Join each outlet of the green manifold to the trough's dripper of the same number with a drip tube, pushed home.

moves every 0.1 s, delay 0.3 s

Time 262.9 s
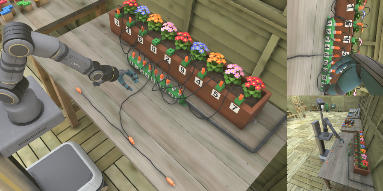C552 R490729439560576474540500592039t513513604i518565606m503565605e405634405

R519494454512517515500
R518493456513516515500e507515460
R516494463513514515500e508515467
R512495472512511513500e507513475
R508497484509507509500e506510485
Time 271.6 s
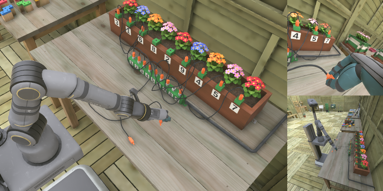C552 R520720390518593532598487483009t513525604i517546606m504547605e426632363

R505517553520514490500t502516496i500489496
R507519553521513490500t502513497i500490497m500498499
R511519552521512490500
R515518551522512490500i499489496m500497499
R520516549522511489500
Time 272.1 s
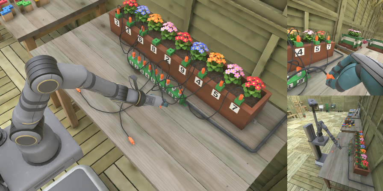C552 R521723414540578549588484455008t513525604i517546606m504547605e434636371

R523514548523510489500t502514495i499489495m500496498
R527512545523508489500t502516495i499488495
R529510541523507490500t503518494i499487495m500495498
R526507532522506490500
R520505523520505491500t503517494
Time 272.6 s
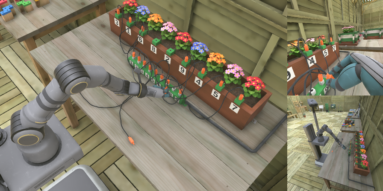C552 R528729435558554561577488437009t513525605i517546606m503547605e449650381

R512502513515503494500i500486494
hold
Rt501512497i500488496
R501500500
hold
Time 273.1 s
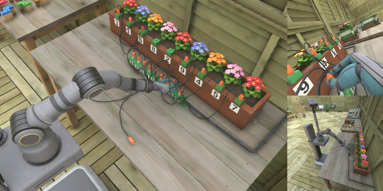C552 R537732448568528568571499429008t513526604i517546606m503547605e457666388

Rt501514496i498488495
hold
hold
hold
R500499499
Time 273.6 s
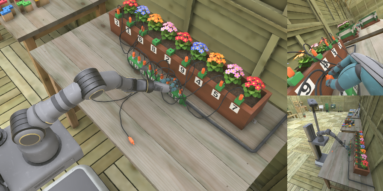C552 R537732448569525569571500429009t512524605i518544606m503546605e457667389

hold
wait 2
R502506503502500502500
R502511505504500504500
R502516506504500504500
R501517504
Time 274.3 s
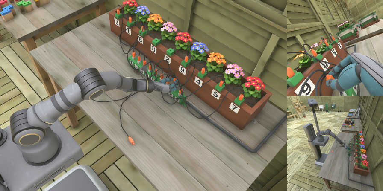C552 R537731448568525569571500429009t511524605i517544606m503546605e457667388

R501512501
R500508498
R500503493
R499501489
R500499485
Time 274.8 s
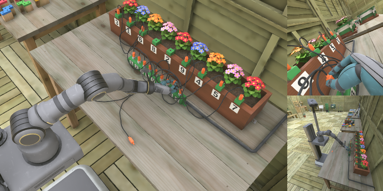C552 R538737450568525569571506429009t512524605i517544606m503546605e458671390

R500499484
R501501487
R501503490
hold
hold
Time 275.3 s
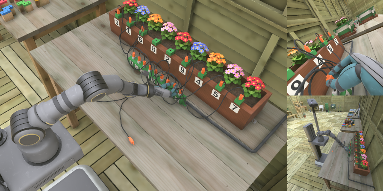C552 R538737445568525569571506429009t512524605i517544606m503546605e459669388

hold
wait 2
R500497502
R500495504
R499494509
R499496512
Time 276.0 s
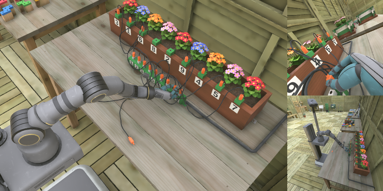C552 R538738444568525569571506429009t512524605i517544606m503546605e459669387

R499498511
R499501508
R499503504
R500504502
R500506500
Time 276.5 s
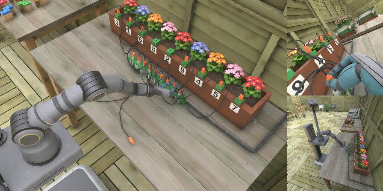C552 R538737447568525569571506429009t512524605i517544606m503546605e458669388

R500507499
R500506499
hold
Rt502517495i500488495m501495498
Rt502519495i500486495
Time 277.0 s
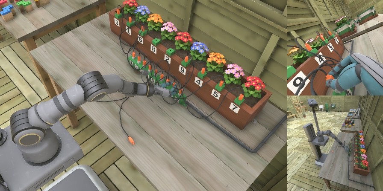C552 R538739448568525569571506429009t512524605i517544606m503546605e459671389

Rt502520493i499486494m500494497
hold
hold
hold
hold
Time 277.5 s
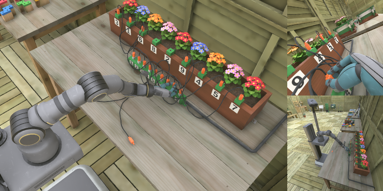C552 R537739448568525570571506429008t513524605i522543606m504546605e459671389

R501502500
R501504501498500498500t502528489i496481491m501491496
R501507501496500496500t503533486i495477489m501490495
R501510502495500495500t503533485i496477488
R500512503495500496500t503533485
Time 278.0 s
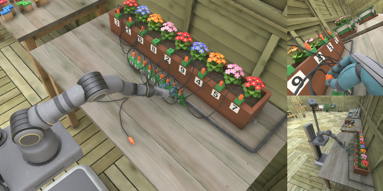C552 R538739448568524569571506429008t513524605i520544606m503546605e459671389

R499514503496500497500
R499516503t503534485m502490495
R498514504497500499500
R498515506
R498513507
